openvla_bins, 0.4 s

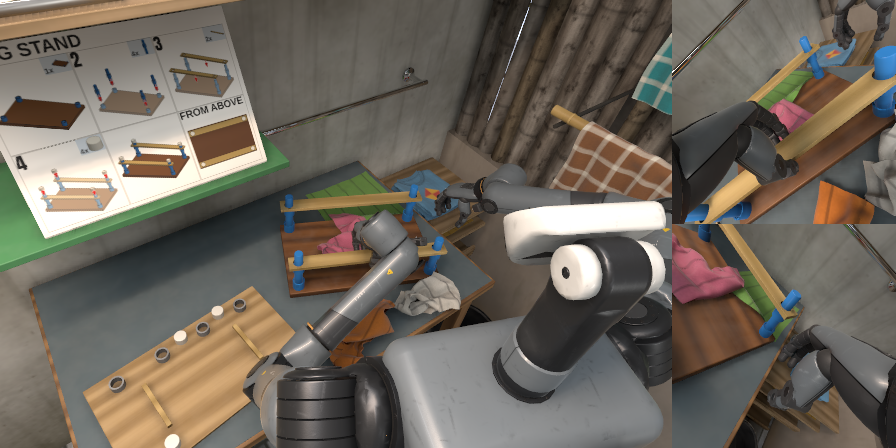R 322 -21 1250, -7 70 71, -63 -59 51, 46, tips 17 16 123, 26 78 124, 6 78 124, -15 78 121. L 85 75 1085, -5 70 71, 13 71 -69, 30, tips 17 -23 124, 26 -70 125, 6 -69 124, -14 -68 121. Base. Camera 1730, 7 -70 -71

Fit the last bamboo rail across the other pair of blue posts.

128 128 128 128 128 128 122 128 128 128 128 128 128 128 128 128 128 128 128 128 128 128 128 128 128 80 126 153 136 129 114 131 128 121 131 128 123 129 128 128 128
